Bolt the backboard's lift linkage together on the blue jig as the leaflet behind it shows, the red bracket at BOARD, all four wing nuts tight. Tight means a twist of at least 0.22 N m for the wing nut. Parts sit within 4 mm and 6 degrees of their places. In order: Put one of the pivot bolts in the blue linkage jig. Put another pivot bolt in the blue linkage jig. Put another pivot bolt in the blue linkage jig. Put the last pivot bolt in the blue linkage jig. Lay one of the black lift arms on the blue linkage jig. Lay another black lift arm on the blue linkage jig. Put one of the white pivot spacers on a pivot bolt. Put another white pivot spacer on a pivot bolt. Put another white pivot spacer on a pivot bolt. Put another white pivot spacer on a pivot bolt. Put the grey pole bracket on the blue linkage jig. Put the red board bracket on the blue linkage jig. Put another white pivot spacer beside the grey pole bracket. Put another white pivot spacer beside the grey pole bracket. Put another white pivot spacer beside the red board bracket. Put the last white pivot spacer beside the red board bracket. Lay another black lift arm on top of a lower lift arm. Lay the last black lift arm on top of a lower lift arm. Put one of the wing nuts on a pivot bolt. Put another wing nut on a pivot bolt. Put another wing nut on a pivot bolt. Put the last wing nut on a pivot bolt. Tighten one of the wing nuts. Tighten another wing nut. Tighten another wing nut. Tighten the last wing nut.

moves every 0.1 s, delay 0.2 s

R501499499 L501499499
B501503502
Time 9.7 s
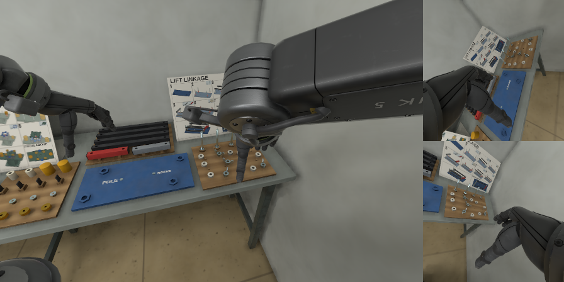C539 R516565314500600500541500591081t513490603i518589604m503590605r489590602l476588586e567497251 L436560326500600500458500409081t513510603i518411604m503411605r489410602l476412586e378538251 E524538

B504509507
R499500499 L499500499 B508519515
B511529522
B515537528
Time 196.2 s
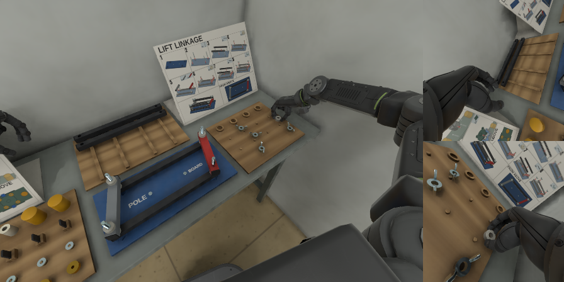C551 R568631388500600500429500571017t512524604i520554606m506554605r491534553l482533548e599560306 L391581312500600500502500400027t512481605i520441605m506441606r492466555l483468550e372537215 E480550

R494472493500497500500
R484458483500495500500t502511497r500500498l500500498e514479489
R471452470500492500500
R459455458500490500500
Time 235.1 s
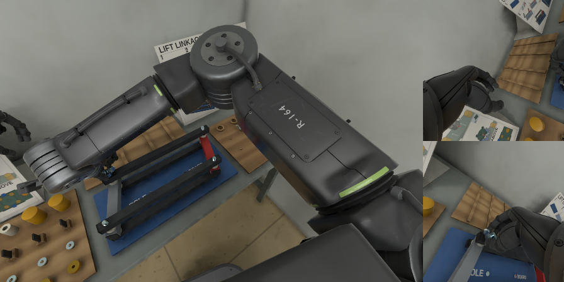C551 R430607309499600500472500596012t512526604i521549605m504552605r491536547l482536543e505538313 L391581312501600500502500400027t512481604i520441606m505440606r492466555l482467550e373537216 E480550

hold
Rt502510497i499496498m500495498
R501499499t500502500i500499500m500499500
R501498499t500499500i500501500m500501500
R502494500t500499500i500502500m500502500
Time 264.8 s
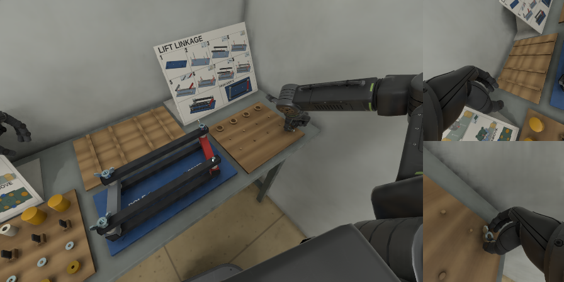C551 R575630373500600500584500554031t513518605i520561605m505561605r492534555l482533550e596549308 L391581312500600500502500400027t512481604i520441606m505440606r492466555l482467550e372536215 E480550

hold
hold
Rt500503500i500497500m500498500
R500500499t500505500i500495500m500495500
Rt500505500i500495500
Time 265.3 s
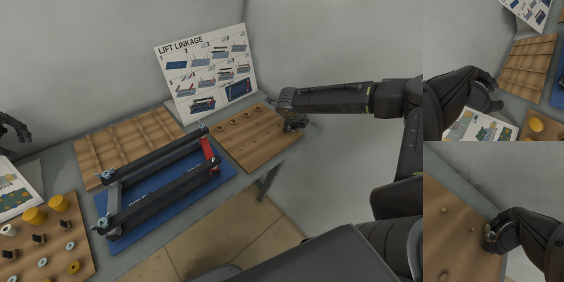C551 R575632373500600500584500554031t513518605i520561605m505561605r492534555l482533550e596550309 L391582312500600500502500400027t512481604i520441606m505440606r492466555l482467550e372537215 E480550

Rt500505500i500495500m500495500
Rt500505500i500495500m500495500
Rt500505500i500495500m500495500
Rt500505500i500495500m500495500
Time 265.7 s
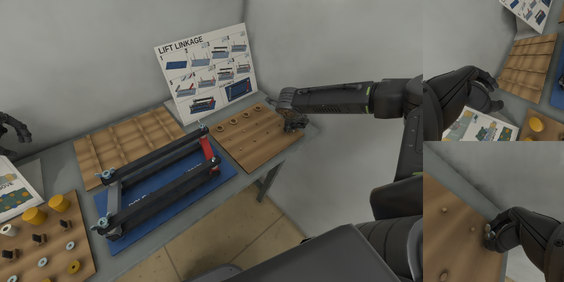C551 R575632373500600500584500554020t513523605i520555605m505555605r492534555l482533550e596550309 L391582312500600500502500400027t512481604i520441606m505440606r492466555l482467550e372537215 E480550

Rt500501500i500494500m501500500
Rt500505498i499498499m500498499
Rt501511497i499496498m500496498r500500498l500500499
Rt502517495i498495498m499493497l500500498
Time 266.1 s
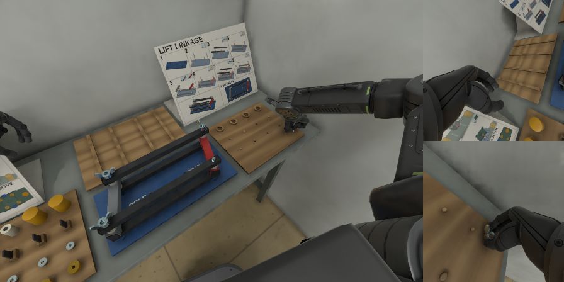C551 R575632373500600500584500554015t513524605i521551606m505553606r492534555l482533550e596550309 L391582312500600500502500400027t512481604i520441606m505440606r492466555l482467550e372537215 E480550

Rt501515496r500500497
R500493499501496500500i499494498l500500498
R498481498501488500500i499493497m500493497r500500498l500500498
R494470494500479500500r500500498
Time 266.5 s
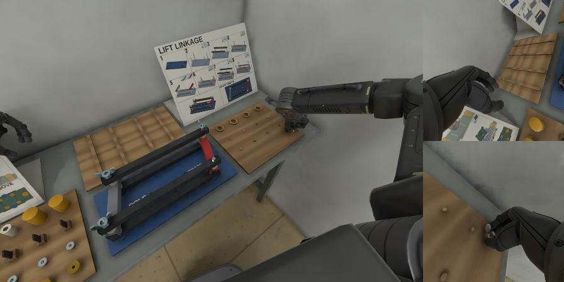C551 R575632373500600500584500554013t513526605i520551606m505552605r492534553l482533548e596550309 L391582312500600500502500400027t512481604i520441606m505440606r492466555l482467550e372537215 E480550

R488467489500470500500t501514495r500500498l501500498e527500472
R482469485500464500500r500500498e528508470
R477473483500461500500r500500498l500501498e526510469
R475476482500461500500
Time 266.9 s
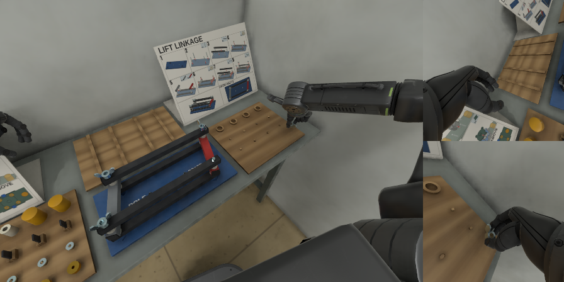C551 R573624372500600500572500570013t513526605i520551605m505552605r492534551l482533546e602549303 L391581312500600500502500400027t512481604i520441606m505440606r492466555l482467550e372537215 E480550

R472479481500460500500r500501498l500500498
R471482479500460501500
R470483478500460501500l500501499
R470485478500460501500
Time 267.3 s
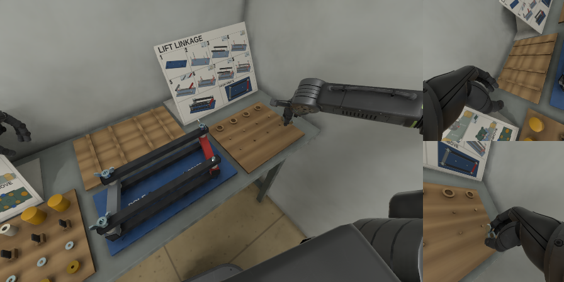C551 R565615366500600500534500594013t513527604i520551605m505552605r492534549l482534544e610551293 L391581312500600500502500400027t512481604i520441606m505440606r492466555l482467550e372536215 E480550

R470486478500460500500r499501499
R469487478500460500500
R469488478500460501500
R469488478500460501500
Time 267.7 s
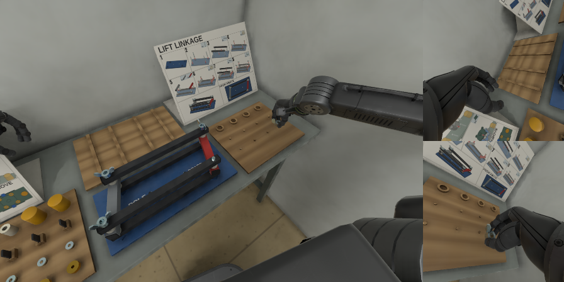C551 R553610358501600500482500598013t513527604i520551605m505552605r492535548l482535543e614553287 L391581312500600500502500400027t512481604i520441606m505440606r492466555l482467550e372536216 E480550

R469489478500460501500
R468489477500460501500
R468490477499460501500
R468491477499460501500
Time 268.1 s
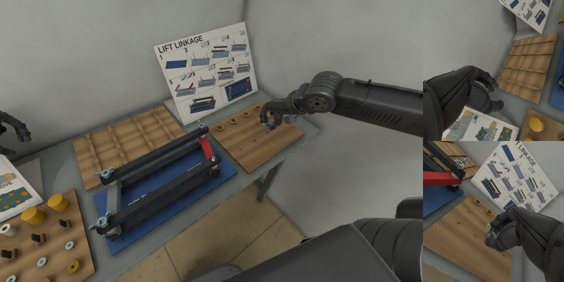C551 R544606352501600501444500583013t513527604i520551605m505552605r491535547l482535543e615554285 L391581312500600500502500400027t512481604i520441606m505440606r492466555l482467550e372536216 E480550

R468492477499460500500
R467492477499460500500e485487522
R467492477499460501500e482486526
R468493477499460501500e480485527
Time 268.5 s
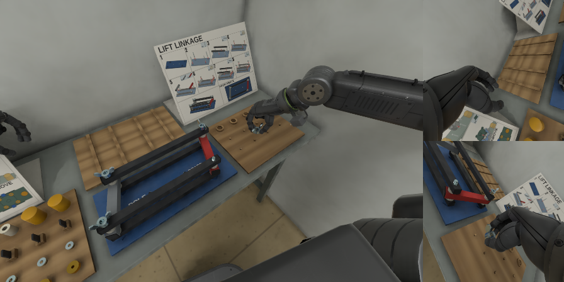C551 R532603344501600501410500543013t513527604i520551605m505552605r491535547l482535543e613552289 L391581312500600500502500400027t512481604i520441606m505440606r492466555l482467550e372536216 E480550

R468494477499460501500
R467494477500460501500
R467495476499460500500
R467496476499460500500
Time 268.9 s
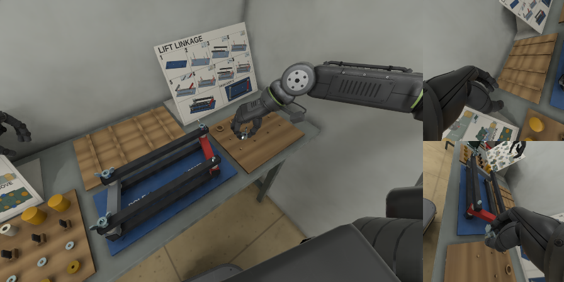C551 R521601336500600501400500498013t513527604i520551605m505552605r491535547l482535543e607547297 L391581312500600500502500400027t512481604i520441606m505440606r492466555l482467550e372536216 E480550

R467497476499460500500
R467498477500460500500e459493532
R467500476500460501500e455494531
R471504479499464501500e457497527
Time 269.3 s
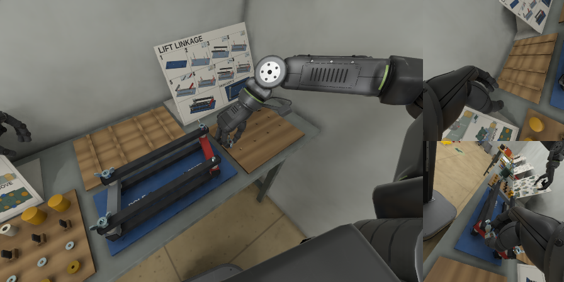C551 R510600329500600501412501452013t513527604i520551605m505552605r491535547l482535543e596545308 L391581312500600500502500400027t512481604i520441606m505440606r492466555l482467550e372536215 E480550

R478509483499471500500
R487511489500480500500
R494508494
hold
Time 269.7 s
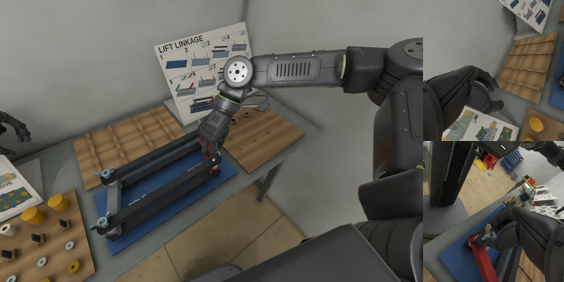C551 R501602322500600500438500422013t513527604i520551605m505552605r491535547l482535543e583543317 L391581312500600500502500400027t512481604i520441606m505440606r492466555l482467550e373536215 E480550

hold
hold
hold
hold
hold
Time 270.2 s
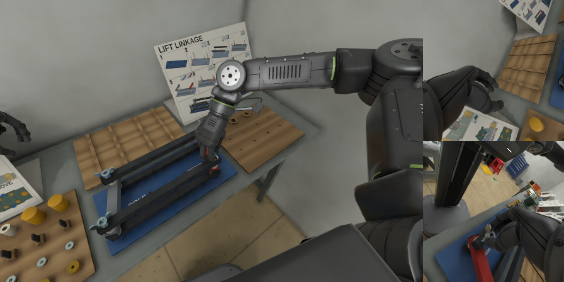C551 R500603321500600500443500418013t513527604i520551605m505552605r491535547l482535543e579544319 L391581312500600500502500400027t512481604i520441606m505440606r492466555l482467550e372536215 E480550

hold
hold
Rt500514496i498493498m500492497r500501499l500500499
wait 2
R502502499
R503504500
R503506500499499500500
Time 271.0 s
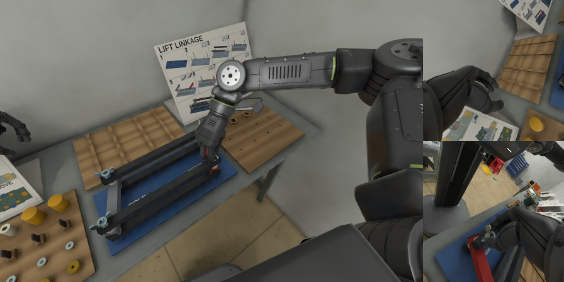C551 R500603321500600500443500418013t512526604i520551605m505552605r491536547l482535542e579544319 L391581312500600500502500400027t512481604i520441606m505440606r492466555l482467550e372536215 E480550

R502506500
R501506499
R501505499
R501504499
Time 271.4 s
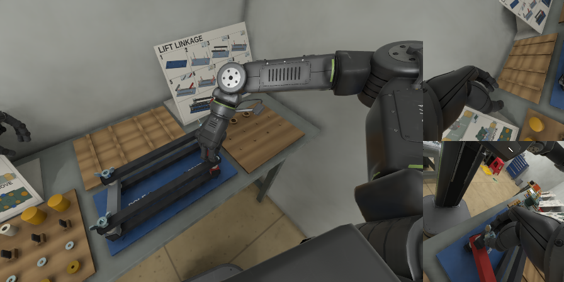C551 R500605322500600500443500418013t512526605i520551605m505552605r491536547l482535542e579545319 L391581312500600500502500400027t512481604i520441606m505440606r492466555l482467550e372536215 E480550

hold
hold
R500500499501511500500
R500500499501524500500e517496491
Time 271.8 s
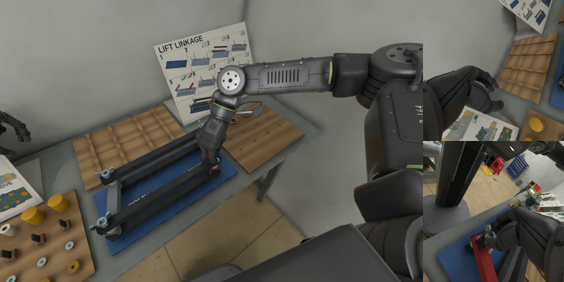C551 R501606322500600499443499418013t512526605i520551605m505552605r491536547l482535542e579546319 L391581312500600500502500400027t512481604i520441606m505440606r492466555l482467550e372536215 E480550

R501500499500539500500
R501500499500549500500
R501501499500555500500e527488481
R501501499500558500500
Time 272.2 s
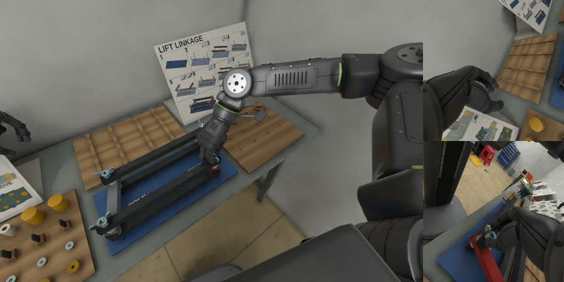C551 R500606322500600500431500428013t511526605i519551605m505552605r491536547l482535542e584545317 L391581312501600500502500400027t512481604i520441606m505440606r492466555l482467550e373536215 E480550

R501500498500558501500e520492484
R501500498500558501500t504514495i499494498
R500501498500558501500
R500500499501555502500
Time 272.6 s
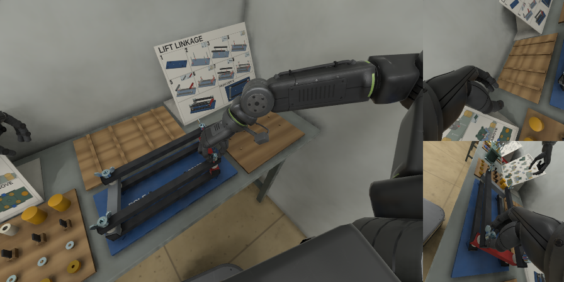C551 R501607322502600500400502492013t510526604i520550605m505552605r491536547l482535542e592541311 L391581312501600500502500400027t512481604i520441606m505440606r492466555l482467550e372536216 E480550

R499500500502540502500
R499499501502522502500
hold
R501500500
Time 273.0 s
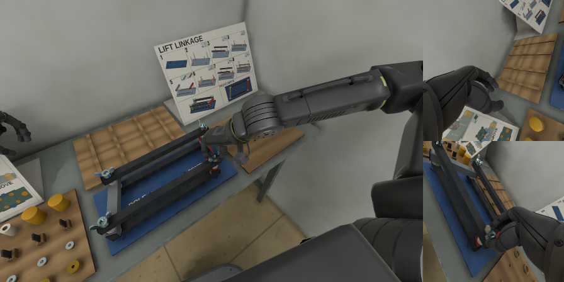C551 R500607321501600499414501551013t511526604i520550605m505552605r491536547l482535542e593543310 L391581312500600500502500400027t512481604i520441606m505440606r492466555l482467550e372536216 E480550

hold
hold
R501499499t502507498i500497499m500496498 L516491500500506500500t500499500i500502499m500502499
Rt500499500i500499500m500499500 L534486500500513500500t501492499i499506499m500505499r500500499
